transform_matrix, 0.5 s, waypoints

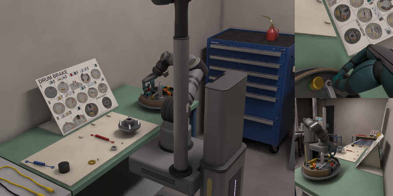R 442 -331 957, 0 1 -100, 83 56 1, 2, tips 13 29 105, 13 51 106, 6 37 55. Base. Camera -655 1144 1689, 55 -74 -38, -81 -59 -3
matrix: -0.565 0.825 0.005 0.442 0.825 0.565 0.010 -0.331 0.006 0.009 -1.000 0.957; gripper: 0.002; thumb: 0.013 0.029 0.105; index: 0.013 0.051 0.106; middle: 0.006 0.037 0.055
base: 0.000 0.000 0.000

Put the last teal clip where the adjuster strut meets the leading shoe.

matrix: -0.557 0.830 0.015 0.444 0.830 0.558 -0.012 -0.334 -0.018 0.006 -1.000 0.950; gripper: 0.000; thumb: 0.013 0.037 0.103; index: 0.014 0.044 0.103
base: 0.000 -0.001 0.000
